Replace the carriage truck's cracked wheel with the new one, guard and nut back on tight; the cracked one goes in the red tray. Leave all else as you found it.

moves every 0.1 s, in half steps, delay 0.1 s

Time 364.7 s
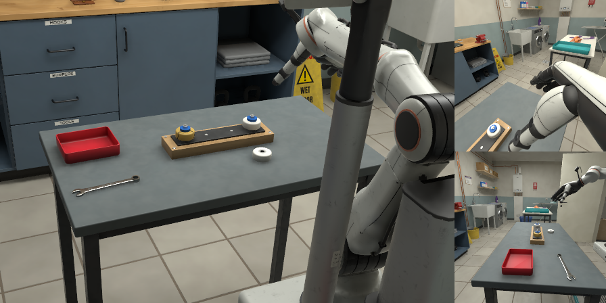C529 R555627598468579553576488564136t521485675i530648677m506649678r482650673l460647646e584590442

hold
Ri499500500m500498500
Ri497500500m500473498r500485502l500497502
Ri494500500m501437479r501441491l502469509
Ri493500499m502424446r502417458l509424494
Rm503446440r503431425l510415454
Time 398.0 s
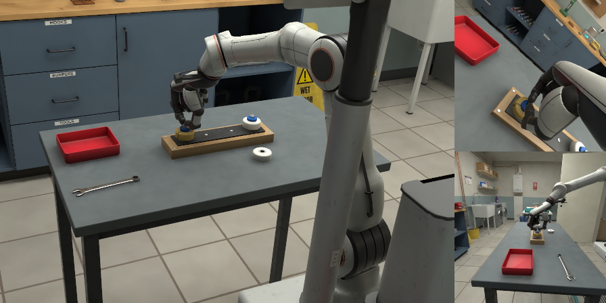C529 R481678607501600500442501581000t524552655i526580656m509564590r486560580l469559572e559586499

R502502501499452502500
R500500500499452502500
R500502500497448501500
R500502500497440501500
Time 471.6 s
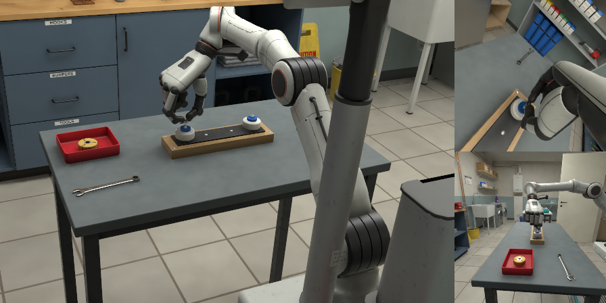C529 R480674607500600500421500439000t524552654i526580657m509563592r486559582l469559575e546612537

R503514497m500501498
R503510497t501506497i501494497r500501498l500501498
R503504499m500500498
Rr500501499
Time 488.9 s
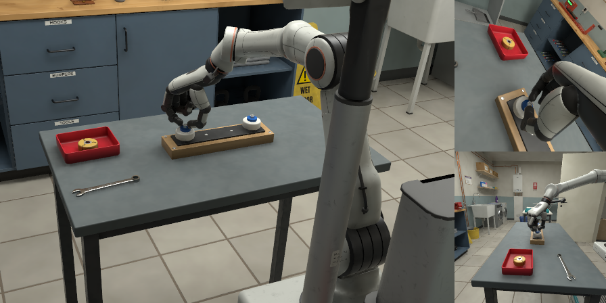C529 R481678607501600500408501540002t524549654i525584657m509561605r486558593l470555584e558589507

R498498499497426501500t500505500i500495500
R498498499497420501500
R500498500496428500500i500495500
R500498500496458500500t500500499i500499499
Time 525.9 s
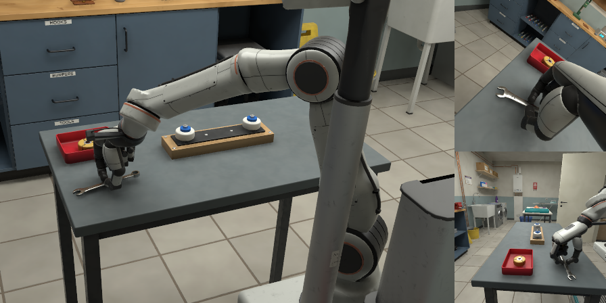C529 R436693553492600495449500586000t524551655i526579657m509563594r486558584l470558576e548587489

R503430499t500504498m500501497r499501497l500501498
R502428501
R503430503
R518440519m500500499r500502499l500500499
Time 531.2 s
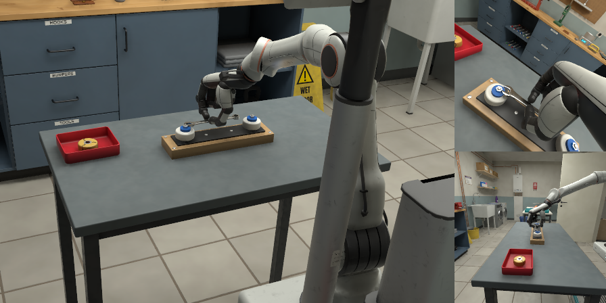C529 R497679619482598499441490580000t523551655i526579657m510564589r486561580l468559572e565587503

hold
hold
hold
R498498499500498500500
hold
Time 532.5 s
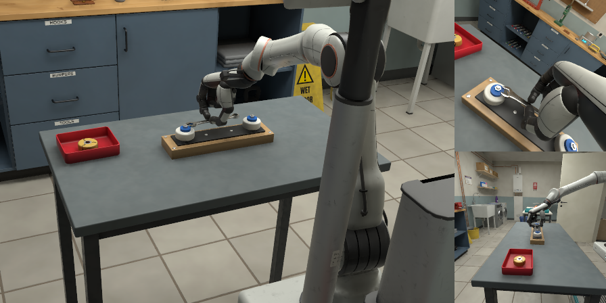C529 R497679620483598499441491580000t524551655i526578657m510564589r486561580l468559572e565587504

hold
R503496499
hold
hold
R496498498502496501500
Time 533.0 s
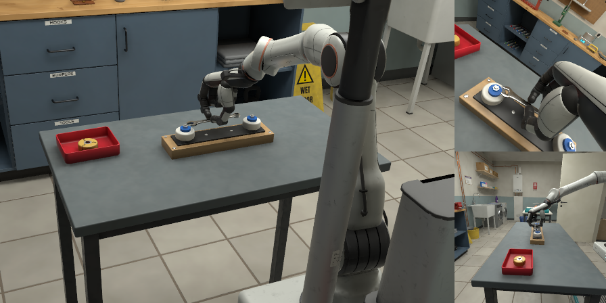C529 R498678620482598500442490580000t524551655i526578657m510564589r486561580l468559572e565587504

R492498499504492502500t502505498i501496497
R491500496
R494500493
R496498494499498502500
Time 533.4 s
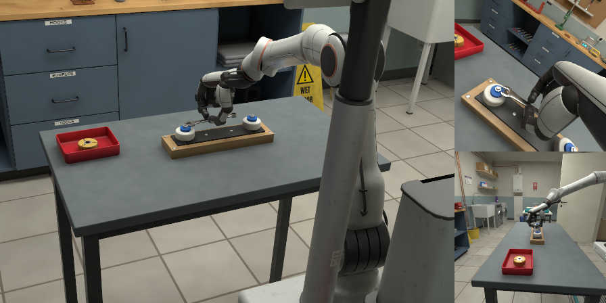C529 R496679620482598501439488578000t525551655i526579657m510564589r486561580l468559572e564587504

R497496497499496502500
R499496493500502500500
R500498489500508500500
R497498492502502501500
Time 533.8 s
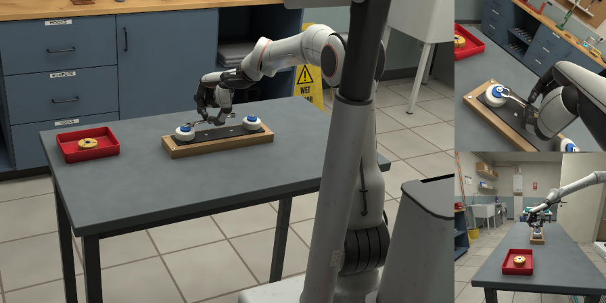C529 R496679620482598500438488578000t525551655i526579657m510564589r486561580l468559572e564587504

R493498497500494500500
R494498493500498500500
R498496488499506502500
R496496489499502502500
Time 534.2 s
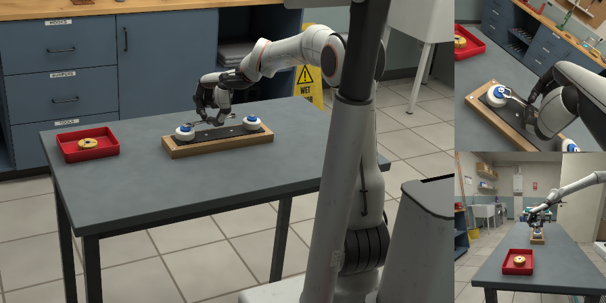C529 R495679619481598501439488578000t525551655i526579657m510564589r486561580l468559572e564587503

R493500495500494500500
R495500496501496498500
hold
R500496496500502500500
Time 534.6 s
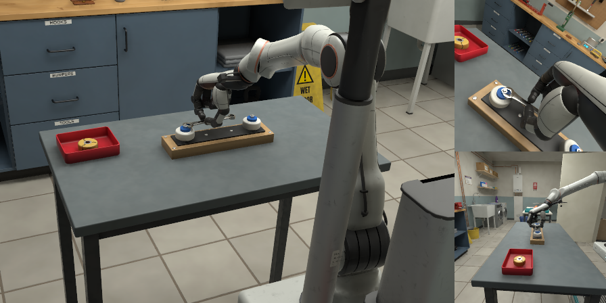C529 R494679617481598500438488578000t525551655i526579656m510564589r486561580l468559572e564586503

hold
hold
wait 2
Rt501506497i501495498m500500501l501500501
R503498497500502500500t501511494i502490495m500499502r500499501l501499502
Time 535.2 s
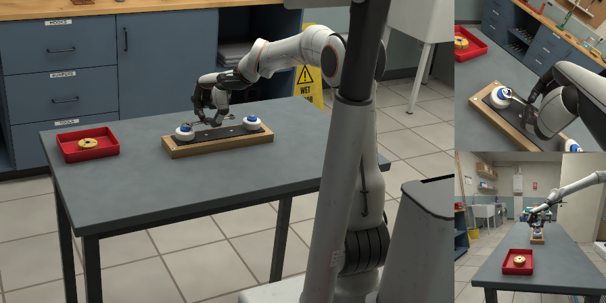C529 R494679617482598500439488578000t525551655i526579656m510564589r486561580l468559572e564586503

R505498493500510500500t502517492i503485492m500500501l501499501
R507498488500518500500l501500500
R510496482500526500500i502484491m500501499r499501499
R511498479500530500500i502483490l500501499
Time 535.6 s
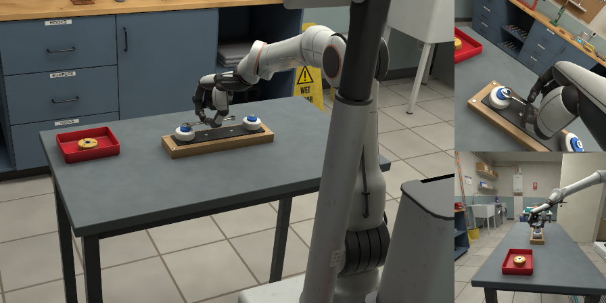C529 R495679616481598502447488584000t526553655i527580658m509564590r486560581l469559573e565586500

R511496481501530498500m500500499
R508498482501528498500
R506496481501526498500
R506498481501524498500
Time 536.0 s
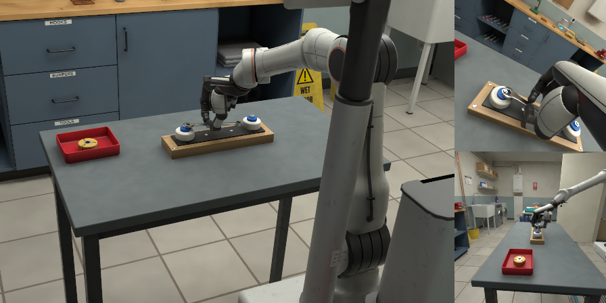C529 R497679612482598506467488594000t525553655i526580658m510564589r485561580l468560573e566584493

R504496482500526500500
R503498479498528499500
R503498477499530497500
R501498477501532498500
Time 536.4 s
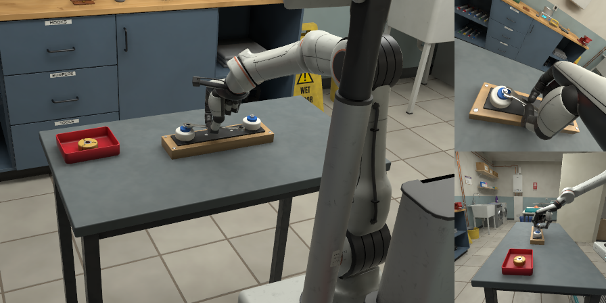C529 R498679609484598509487489598000t526553655i526580658m510564589r485561580l468560573e567583488

R500496476500534500500
R500496476498536499500
R498498475499536497500
R496498474499536497500
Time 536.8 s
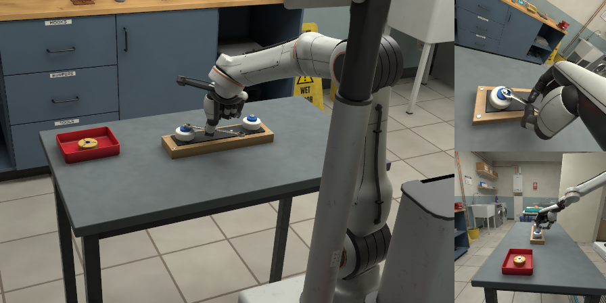C529 R498679605486598513510488599000t526553655i526580658m510564589r485561580l468560573e567583486

R494498473500536500500t501514492i504482488r500500499
R493498475500534500500
R493498477498532499500
R494498480498528499500
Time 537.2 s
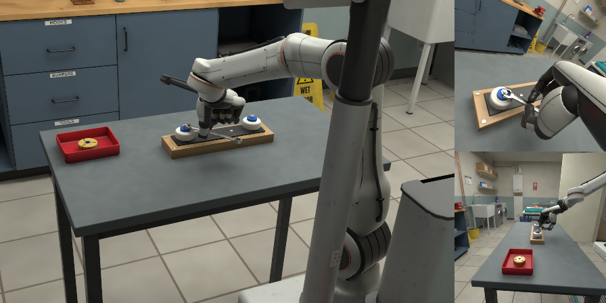C529 R497679601491598517538487592000t525554655i526580658m510564589r485561580l468560572e563583488

R493498482498522499500
R494498484498516499500
hold
R500498496498496499500
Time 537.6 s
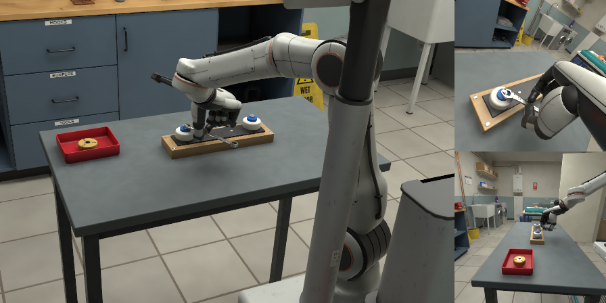C529 R496679598494598518551487585000t525554655i526580658m510564589r485561580l468560572e559584490

R505496504497480501500
R508494508499474502500
R507496505500484500500
hold
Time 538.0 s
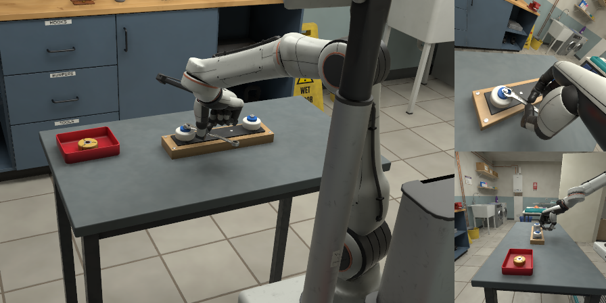C529 R497678600491598517540488591000t526553654i526580658m510564589r485561579l468560572e562583488

hold
hold
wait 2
R504500502
hold
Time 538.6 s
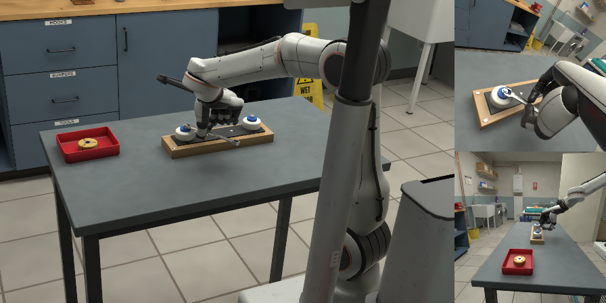C529 R497679600492598517539488591000t526553654i526580658m510564589r485561579l468560572e562583488

hold
R502498501
Rt500514493i504482488
Rt500513494i504483489
R504498502500498500500t499510496i503486491m500500499
R508498501500496500500t499508497i503488492
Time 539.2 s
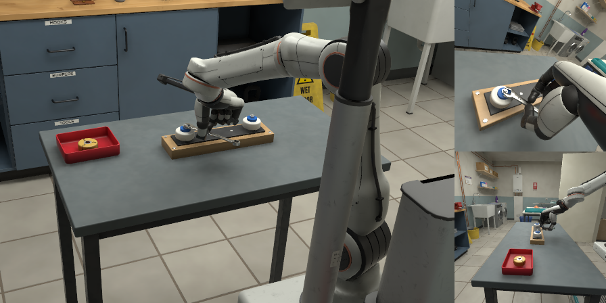C529 R497679600492598517539488591000t526553654i526579658m510564589r485561579l468560572e562583488

R507498499500500500500t499506497i503489493
R509500495500506500500t498505498i502490494
R509498495t498504498i501491494
R509498500499496502500i501492495
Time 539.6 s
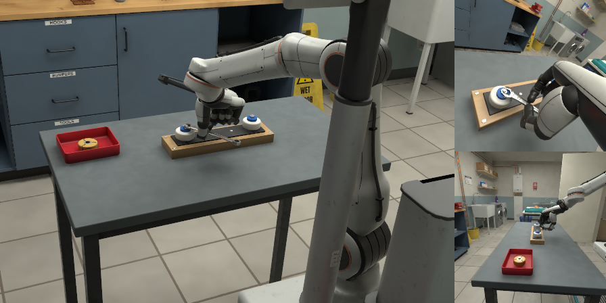C529 R497679600492598517539488591000t526552655i527579658m510564588r485561579l468560572e562583488

R507498499500496500500t498504498
R507498494500504500500i501493496
R504496495i501494496
R506496501500496500500i501494497
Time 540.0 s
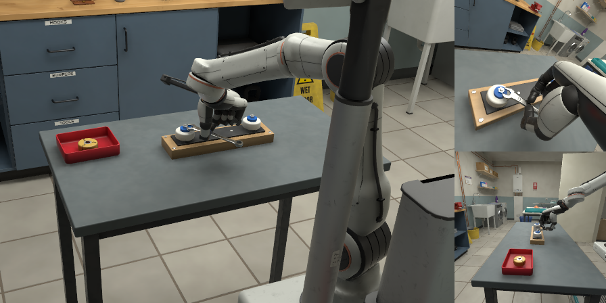C529 R499679600492598516539488591000t525551655i527578657m510564588r485561579l468560572e563583487

R508498501t500505498i501495497
R510498498499500502500
R510490498491502505500
R513478499481502509500t500504498i501496498m500500502r500500501l501499501
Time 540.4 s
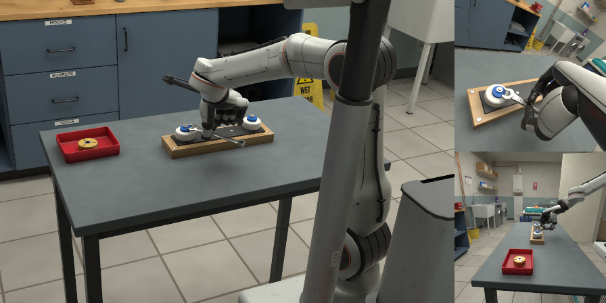C529 R500679600491598516539489592000t524550656i526578656m510564588r485561579l468560572e564583487

R509460500481500509500m500499503r500500502l501499502
R498444495491496505500
R471452476500486500500
R440472457500474500500i500496498m500500502r500499501
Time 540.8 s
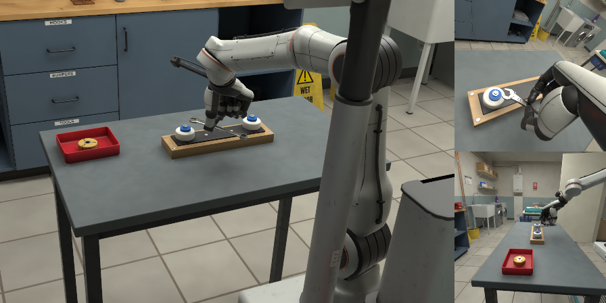C529 R501673599486599506539500592000t524550656i527578656m510563591r486561581l469559574e566583485

R420492443498466499500
R411498439500460500500
R406500435500458500500
R409500434499460502500
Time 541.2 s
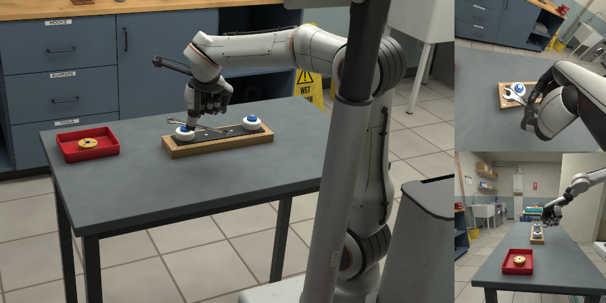C529 R485668587486599502515500599000t524550656i526578656m510563593r486560582l469559574e567582483

R407500433499460502500
R406500435499458502500
R406500435498458504500
R408500436498460504500
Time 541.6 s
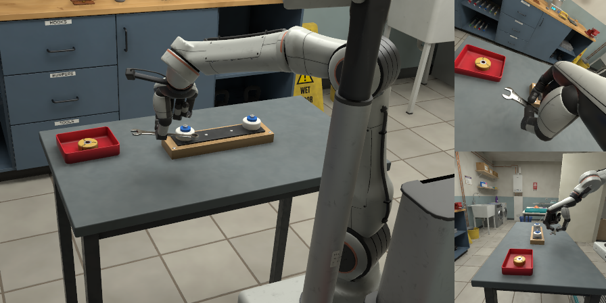C529 R464668573487599499485499599000t524550656i526578656m510563593r486560582l469559574e565583483

R406500435498460504500
R408502436497460503500
R422514444499464502500
R441530459498474504500t500505498i500497499l501499501
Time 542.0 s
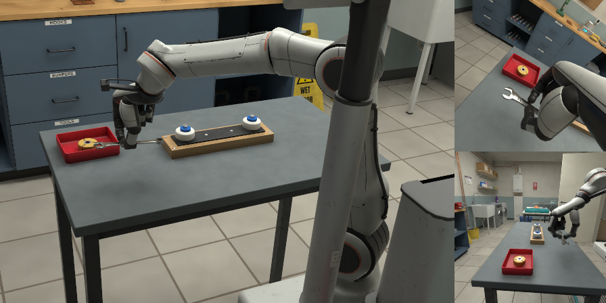C529 R443669558489599494456500590000t524550656i526578656m510563593r486560582l469559574e558584485

R464546473498484504500
R485552489498492504500
R495558496
R503558499t501506497i501496498m500500498r500501498l500501499
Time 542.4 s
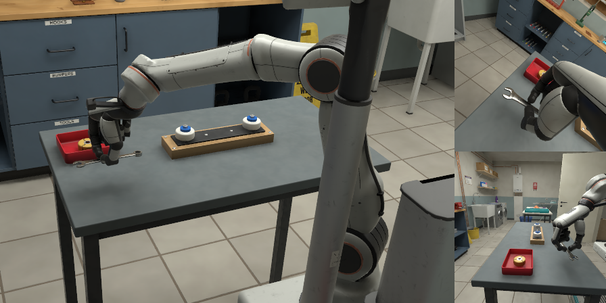C529 R434677552490599493444501583000t524551656i526578657m510563593r486560583l469558575e552585487

R504546500
R504528500m500501497r500501497l500501498
R503516499
R503516499
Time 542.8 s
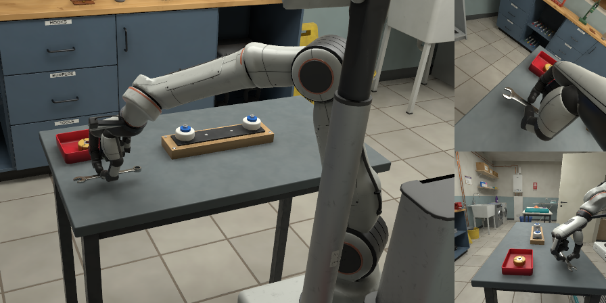C529 R434688552489599492444500583000t524551655i526578657m510563591r486560581l469558574e550586489

R503510499
hold
R502498501
hold
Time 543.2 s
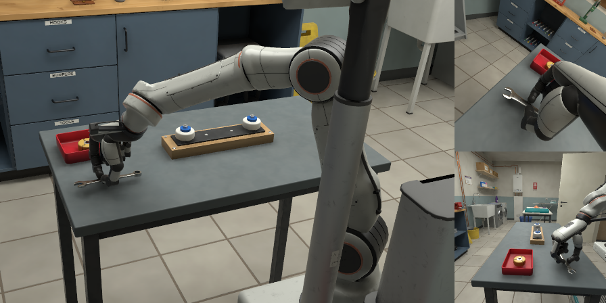C529 R434691552489599492444500583000t524551655i526579657m510564590r486561580l469559573e549586489

hold
R497508497
R493522495499498502500
R495526496
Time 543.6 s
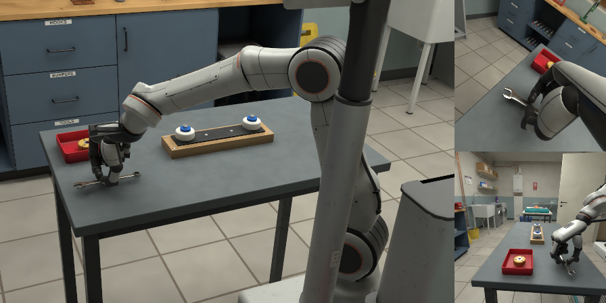C529 R434692552489599492444500583000t524551655i526579657m510564590r486561580l469559573e548587490

R499518497t500505497m500500499
R503508499t500502499i500498499
R503502499t500499500i500501500m500500501
Rt500499500m500500501
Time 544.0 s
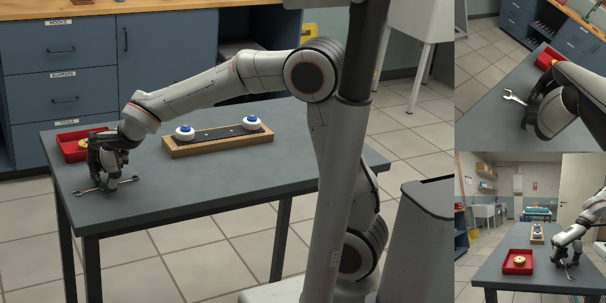C529 R432696551488599492443500582000t524550655i526578657m510564589r486561580l469559573e546587490

Rt500498500i500502500
R503500499t500497500i500503500
Rt500495500i499506500m500500501r500500501l500500501
Rt500493501i499508500m500498507r500498506l501498505
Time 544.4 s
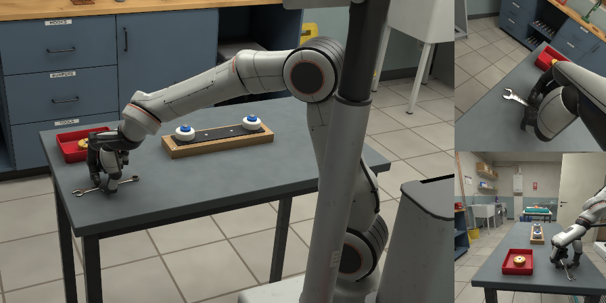C529 R433696551488599491443500582003t524548655i526581657m510564590r486561580l469559573e546587490

Rt500494501m499499508r500498505l501498504
Rt500495500m499500509r500496506l501498508
Rm499500508r500499507
Rm500498505l501499505
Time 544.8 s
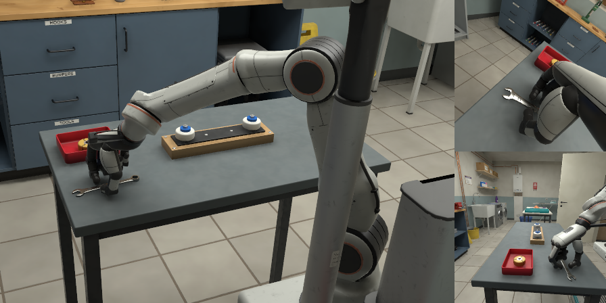C529 R433696551488599491443500582012t524542655i525589657m509563600r486557587l469556580e546587490

Rm500499504r500501505
Rt500501500r500500503l501500502
Rt500502500m500501502
hold
Rt500504499i500497499m500500499r500500499l500500499
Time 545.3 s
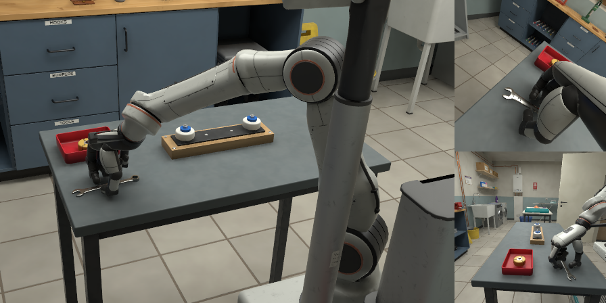C529 R433696551488599491443500582012t524542655i525589657m509562605r486557594l470556584e546587490

Rt500505499i500495498m500500497r500500497l500500497
R503486499t500500504i499500504
R502470501t499485517i497516516m500501500r499500500l501500500
R502444501t500470521i496531520m500500503r500500502l500500502
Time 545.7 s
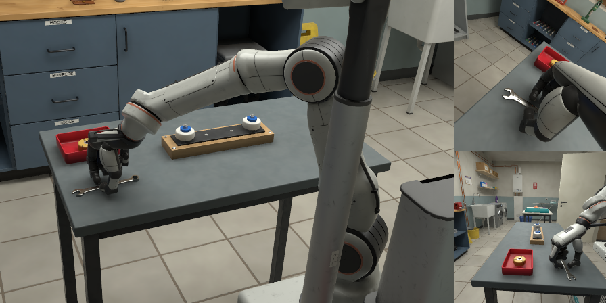C529 R433695551488599492443500582009t524544657i524588660m509562602r486557591l470556582e547587490

R503424499t500472515i498524513m500500503r500500503
R504408500t499483506i500514505l500500502
R509406504499502502500t497494501i500507501
R521406511496504505500t498492500i500511501
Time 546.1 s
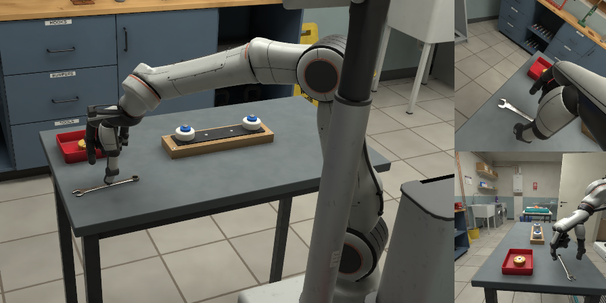C529 R433678551487599492443500582055t523513677i522617677m509562605r486557594l469556584e552585488

R537412520492508508500t499487500i500514501
R553422530490512513500t500483500i500516500
R564432534490514518500t500486501i500512501
R567440536490516518500t500485499i500511499
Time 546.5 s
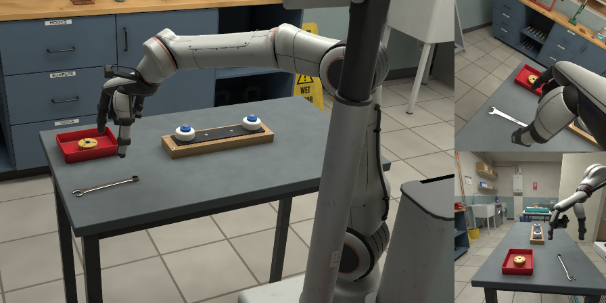C529 R441660556478597487449500586080t522497677i521636678m509562605r486557594l469556585e561583484

R565446535491514516500t500489498i500510498
R549460528493512512500
R532476516495508507500i500504499
R519484511498504504500
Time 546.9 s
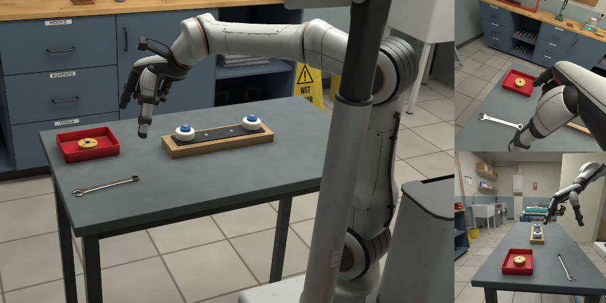C529 R452650563466593484458500591099t521484675i521648676m509562605r486557594l469556585e571582479

R514488508498502504500
R509492504499502502500
hold
hold
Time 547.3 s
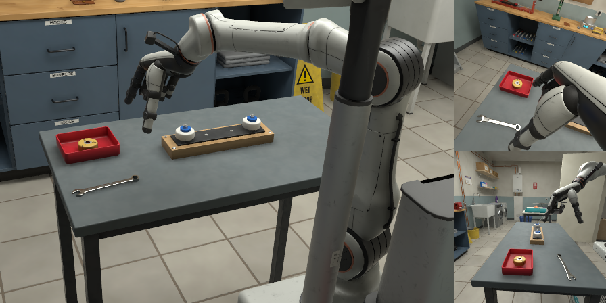C529 R455647564464592484460500592099t521484675i521648676m509562605r486557594l469556585e573582477

hold
hold
hold
hold
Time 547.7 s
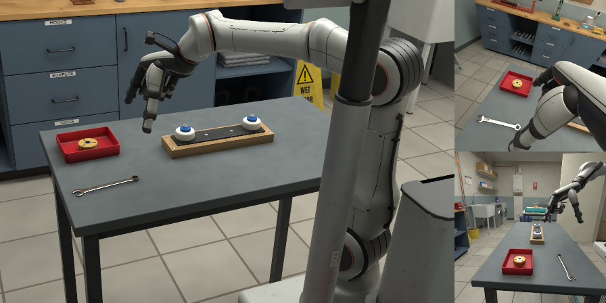C529 R455648564464592484460500592099t521484675i521648676m509562605r486557594l469556585e573582477

hold
hold
hold
hold
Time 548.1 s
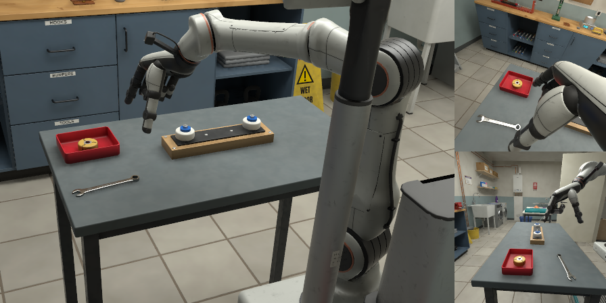C529 R455648564464592484460500592099t521484675i521648676m509562605r486557594l469556585e573582477

done
